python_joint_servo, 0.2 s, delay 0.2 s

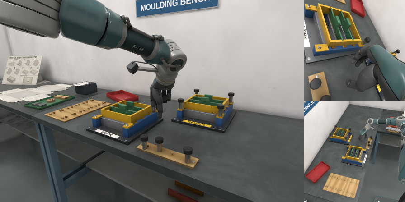R joints 25 77 -42 70 122 -55 -74, 468 -496 116, 0 0 -100, 72 70 0, 40, tips 14 19 125, 23 74 125, 6 74 125, -10 40 66, -21 39 60. Torso joints 791. Base. Camera -40 -820 347, 79 54 -30, 56 -83 -3
arm.servo_j([0.443, 1.351, -0.733, 1.226, 2.123, -0.958, -1.283])
arm.gripper.move(0.040)
arm.move_thumb(0.014, 0.019, 0.125)
arm.move_index(0.023, 0.074, 0.125)
arm.move_middle(0.006, 0.074, 0.125)
arm.move_ring(-0.010, 0.040, 0.066)
arm.move_little(-0.021, 0.039, 0.060)
torso.move(0.791)
base.move(0.000, 0.000, 0.000)

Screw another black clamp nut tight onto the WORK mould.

arm.servo_j([0.367, 1.347, -0.754, 1.026, 2.288, -1.154, -1.736])
arm.move_index(0.023, 0.075, 0.125)
arm.move_middle(0.006, 0.074, 0.126)
arm.move_ring(-0.010, 0.040, 0.065)
